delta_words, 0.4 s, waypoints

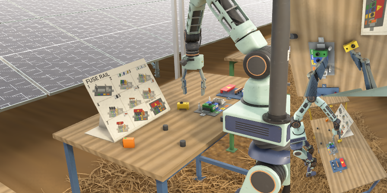R 200 542 1611, 0 100 1, -91 0 42, 80. Base. Camera 1491, -3 32 95, 100 8 0

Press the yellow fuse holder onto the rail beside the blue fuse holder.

R left 54 down 12 away 14 ccw 10 B500500500
